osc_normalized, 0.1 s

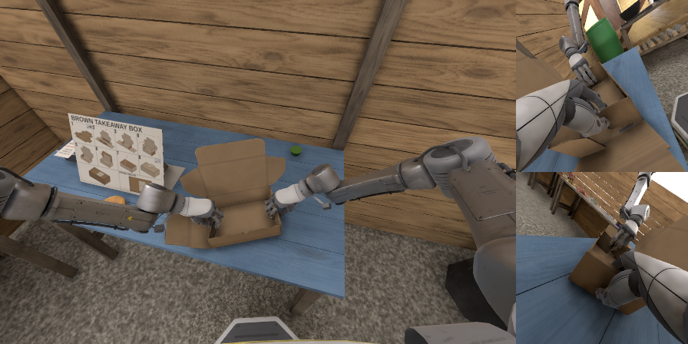R 530 -101 34, -2 20 -98, -12 97 20, 3, tips 19 52 131, 25 71 135, 7 72 135, -11 73 131. L 493 145 48, -3 -20 -98, -12 97 -20, 0, tips 18 -47 133, 27 -58 131, 5 -61 130, -11 -35 101. Base. Camera 133 -3 764, 64 -3 -76, -5 -100 0

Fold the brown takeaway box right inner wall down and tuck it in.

[0.000, 0.000, 0.000, 0.000, 0.000, 0.000, 1.00, -0.006, -0.007, 0.007, 0.000, 0.000, 0.000, 0.000, 0.000, 0.000, 0.000, -0.008, -0.004, 0.000, 0.000, 0.000, 0.000, 0.000, 0.000, 1.00, 0.000, 0.000, 0.000, 0.000, 0.000, 0.000, 0.000, 0.000, 0.000, 0.000, 0.000, 0.000, 0.000, 0.000, 0.000]
